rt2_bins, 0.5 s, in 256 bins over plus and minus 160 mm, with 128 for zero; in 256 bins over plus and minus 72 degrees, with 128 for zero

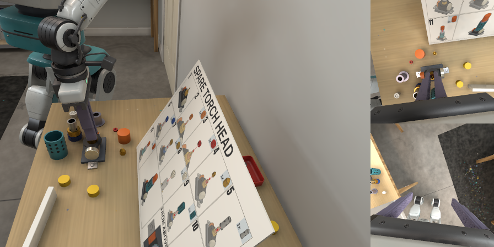R 439 -30 279, 0 0 -100, 0 -100 0, 128. L 437 459 65, -4 8 -100, 88 48 0, 12. Base. Camera 880 829 547, -75 -21 -63, -32 95 6

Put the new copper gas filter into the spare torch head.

0 128 128 128 128 128 128 0 128 128 128 128 128 128 199 128 128 128
